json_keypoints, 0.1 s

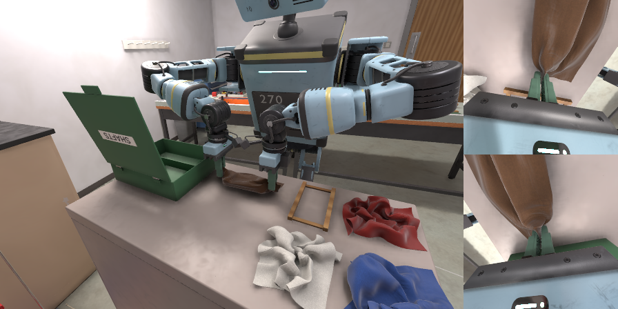R 415 -123 45, 0 0 -100, 100 -1 0, 5. L 415 63 44, 1 1 -100, -100 0 -1, 5. Base. Camera 946 226 420, -78 -44 -44, -47 88 -5
{"right": {"points": [414.9, -123.3, 164.9, 402.2, -123.3, 44.9, 427.6, -123.5, 44.9]}, "left": {"points": [414.6, 62.2, 163.9, 402.9, 63.0, 43.9, 427.5, 62.9, 44.0]}, "base": [0.0, 0.0, 0.000]}

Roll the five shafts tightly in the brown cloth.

{"right": {"points": [415.0, -123.4, 170.9, 401.5, -123.4, 51.0, 428.4, -123.6, 50.9]}, "left": {"points": [414.4, 62.1, 170.0, 405.0, 62.8, 49.9, 425.0, 62.7, 50.0]}}
